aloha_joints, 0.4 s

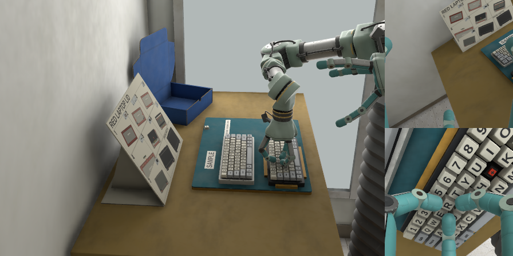R joints 64 54 -79 121 -143 108 60, 401 -251 40, 0 0 -100, -87 49 0, 18, tips 0 -17 133, 15 8 133, -15 8 133. L joints 95 47 -71 138 -147 71 -46, 483 41 402, 68 -63 -37, -67 -74 5, 142, tips 0 82 147, 71 -41 147, -71 -41 147. Torso joints 385. Camera 1205 839 802, -38 -82 -43, -90 43 -2
[1.655, 0.812, -1.240, 2.413, -2.566, 1.244, -0.795, 1.00, 0.000, 0.082, 0.147, 0.071, -0.041, 0.147, -0.071, -0.041, 0.147, 1.118, 0.939, -1.372, 2.118, -2.494, 1.891, 1.056, 0.13, 0.000, -0.017, 0.133, 0.015, 0.008, 0.133, -0.015, 0.008, 0.133, 0.385]

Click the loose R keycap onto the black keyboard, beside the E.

[1.655, 0.812, -1.240, 2.413, -2.566, 1.244, -0.795, 1.00, 0.000, 0.082, 0.147, 0.071, -0.041, 0.147, -0.071, -0.041, 0.147, 1.121, 0.941, -1.371, 2.115, -2.491, 1.891, 1.050, 0.01, 0.000, -0.009, 0.133, 0.006, 0.003, 0.132, -0.007, 0.005, 0.133, 0.385]
